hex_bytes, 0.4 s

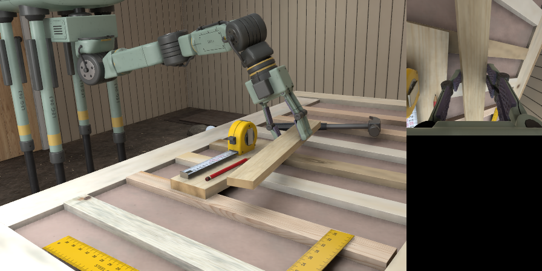R 181 269 877, 36 90 -22, 77 -43 -47, 51. Camera 385, -2 28 96, 100 6 0

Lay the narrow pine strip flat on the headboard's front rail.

7196683F584D7FA83BB32
